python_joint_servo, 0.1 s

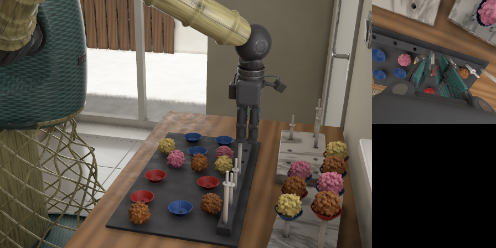R joints 134 37 27 96 -54 -60 30, 783 -343 150, 0 0 -100, -3 -100 0, 22. Torso joints 602. Base. Camera 842 -1386 627, -18 90 -40, 98 20 0
arm.servo_j([2.347, 0.651, 0.468, 1.673, -0.939, -1.044, 0.532])
arm.gripper.move(0.022)
torso.move(0.602)
base.move(0.000, 0.000, 0.000)

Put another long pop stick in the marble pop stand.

arm.servo_j([2.346, 0.652, 0.469, 1.673, -0.939, -1.045, 0.526])
arm.gripper.move(0.000)
